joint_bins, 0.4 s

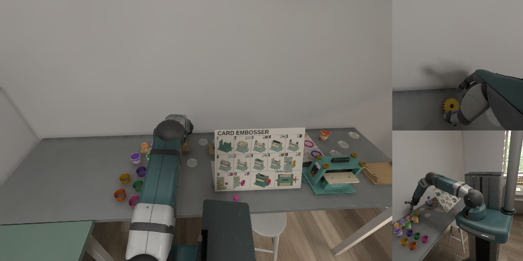R joints 89 65 66 7 36, 108 -763 892, 36 -18 -92, -45 -89 0, 34, tips 15 13 124, 15 81 125, 6 44 75. Torso joints 681. Base. Head -84 40. Camera -52 88 1643, 7 -77 -64, -100 -10 0

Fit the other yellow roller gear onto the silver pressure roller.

128 138 123 123 128 92 128 128 128 128 128 128 128 128 128 128 128 128 128 128 128
